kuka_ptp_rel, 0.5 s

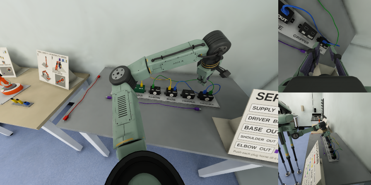R joints -25 98 66 105 -86 -85 -120, 714 -304 179, 36 -38 -85, 51 -68 52, 30. Torso joints 620. Base. Camera 237 10 503, 71 9 -70, 12 -99 0

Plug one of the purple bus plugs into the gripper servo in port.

PTP_REL {A1 -5.78, A2 -6.83, A3 -3.52, A4 3.51, A5 -4.39, A6 1.55, A7 -5.09}
